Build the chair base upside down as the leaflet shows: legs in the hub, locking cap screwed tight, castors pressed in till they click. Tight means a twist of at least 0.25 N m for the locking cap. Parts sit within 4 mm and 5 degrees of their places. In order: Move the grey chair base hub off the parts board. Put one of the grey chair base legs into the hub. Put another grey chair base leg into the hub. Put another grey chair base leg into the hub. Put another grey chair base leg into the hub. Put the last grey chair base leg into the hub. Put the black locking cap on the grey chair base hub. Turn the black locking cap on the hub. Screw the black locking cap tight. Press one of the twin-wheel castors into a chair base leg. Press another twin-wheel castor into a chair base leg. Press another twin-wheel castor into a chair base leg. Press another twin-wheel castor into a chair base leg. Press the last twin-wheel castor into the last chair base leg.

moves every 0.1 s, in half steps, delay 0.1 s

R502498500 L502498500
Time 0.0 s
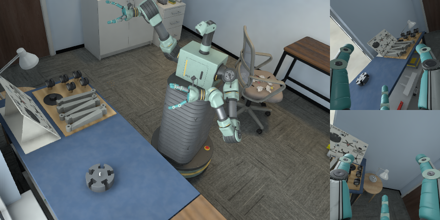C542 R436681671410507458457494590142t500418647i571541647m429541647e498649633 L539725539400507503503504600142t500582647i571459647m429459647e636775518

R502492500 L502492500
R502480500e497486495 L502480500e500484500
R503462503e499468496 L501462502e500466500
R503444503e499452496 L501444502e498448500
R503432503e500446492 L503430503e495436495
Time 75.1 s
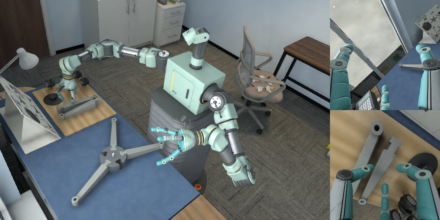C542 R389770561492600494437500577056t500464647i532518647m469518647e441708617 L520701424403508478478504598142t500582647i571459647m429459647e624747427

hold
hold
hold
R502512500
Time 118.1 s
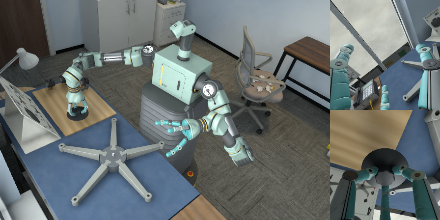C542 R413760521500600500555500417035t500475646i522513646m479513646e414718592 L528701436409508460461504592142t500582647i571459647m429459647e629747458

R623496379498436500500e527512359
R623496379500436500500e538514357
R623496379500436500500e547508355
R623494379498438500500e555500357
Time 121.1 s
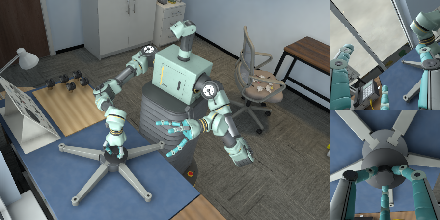C542 R472765462500600500599500511035t500475646i523513646m479513646e448725525 L528701436408508460461504592142t500582647i571459647m429459647e629747458

R480536530
R490532518
R496528509i470480480m528478480
R499526504
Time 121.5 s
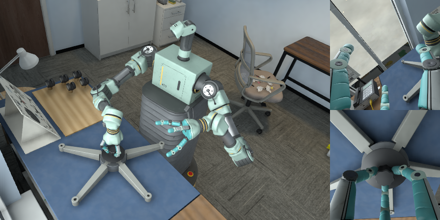C542 R468770467500600500599500510035t500475646i523513646m479513646e445730531 L528701436408508460461504592142t500582647i571459647m429459647e629747458

hold
hold
R499502504500500500500
hold
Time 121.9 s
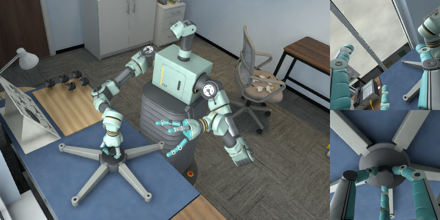C542 R468774467500600500599500511035t500475646i523513646m478513646e445733531 L528701436408507460461504592142t500582647i571459647m429459647e629747458

hold
R499504504500504500500t500523489i474482483m525480483
R499508504500512500500t500521490i476483485m523481485
R499510504500524500500t500520491i478484487m521482487
R497512503502536500500t500519492i479485488m520483488
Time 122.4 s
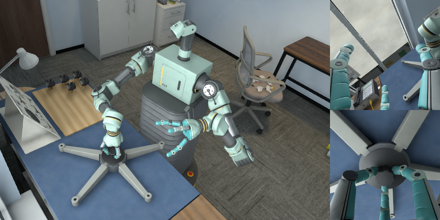C542 R469774467500600500600500509035t500474646i523512645m478512646e445733531 L528701436408508460461504592142t500582647i571459647m429459647e629747458

R497512503502556499500t500519492i480486489m519484489
R497510503502582499500t500518492m518484489
R497510503500602500500t500518493i481486490m517484490
R497510503500616500500t500517493
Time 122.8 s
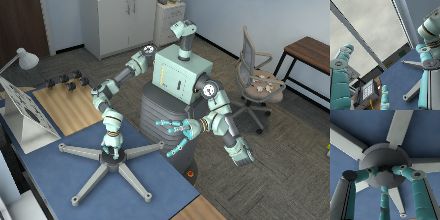C542 R469774467500600500599500484035t500474646i523512645m478512646e444731531 L528701436408507460461504592142t500582647i571459647m429459647e629747458

R497510503500622500500i481487490m516485490
R499510504500624500500
R499510506500624498500i482488491m516485491
R499510506500624498500
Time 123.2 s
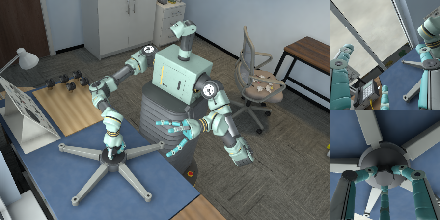C542 R469774467499600500571500430036t500473646i523512645m478512645e442725531 L528701436408507460461504592142t500582647i571459647m429459647e629747458

R499512506500624498500
R499512506502624500500
R499510506502624500500
R501512506500624500500
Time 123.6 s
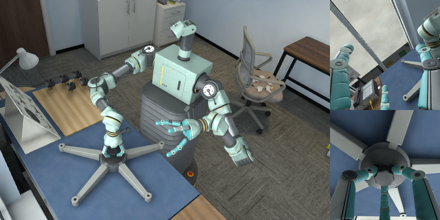C542 R468774467500600500514500401036t500473646i523512645m478512646e440719531 L528701436408507460461504592142t500582647i571459647m429459647e629747458

R501512506500626500500
R501512506500626500500
R501512506500624500500
R501510506500624500500
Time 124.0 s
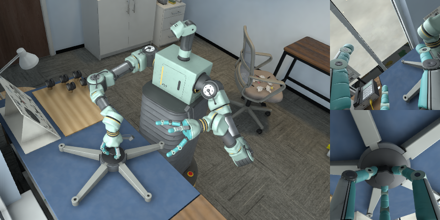C542 R468774467499600500450500413036t500473646i522512645m478512646e439714531 L528701436408507460461504592142t500582647i571459647m429459647e629747458

R501512506500624500500
R501512504500624500500
R503512505500616500500i484487491
R503512505500586500500
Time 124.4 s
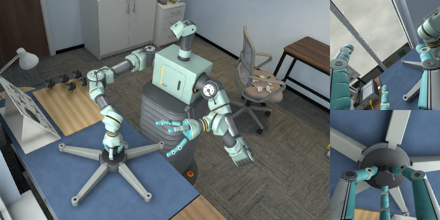C542 R468774467500600500408500461036t500473646i522512645m478512646e439708531 L528701436408507460461504592142t500582647i571459647m429459647e629747458

hold
hold
hold
hold
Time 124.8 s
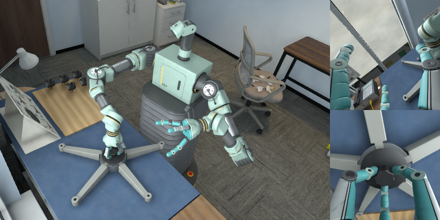C542 R468774467500600500400500496036t500474646i522512645m477512646e439705530 L528701436408508460461504592142t500582647i571459647m429459647e629747458

hold
R503504505500496500500t500512496i489490495m512490494
R503496505500490500500t500504499i496497499m504497499
R501492502500478498500t500499500i501500500m499500500
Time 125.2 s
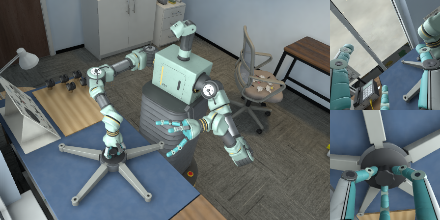C542 R468774467500600500400500497036t500473646i523513645m477512646e439705530 L528701436408508460461504592142t500582647i571459647m429459647e629747458

R501488502502460500500t500498500i502501500m498501500
R501488504500426500500t500497500i503500500m498501500
R503488505500394500500t500496500i503501500m498502500e502530500
R501492504500372500500t500497500m498502500e501542504
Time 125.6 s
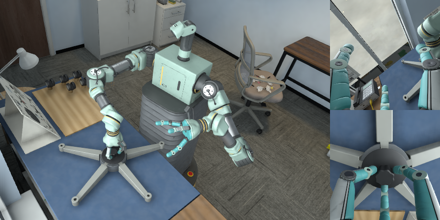C542 R468773467500600500404500472042t500470646i525514646m474513646e439705530 L528701436409508460461504592142t500582647i571459647m429459647e629747458

R499496504500360500500i502501500m497502500
R498498501500356500500t500499500i502501500m497502500
R500498502500354500500t500499500i502501500m498502500
R501498502500354498500t500498500
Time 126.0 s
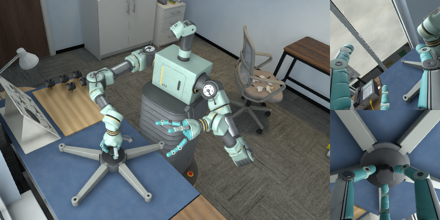C542 R468772467500600500447500415048t500468646i527516646m471516646e439711531 L528701436409508460461504592142t500582647i571459647m429459647e629747458

R501498502500354498500e511544498
R500498502500354498500i501501501
R499498504498354500500t500500501
R499498504498354500500
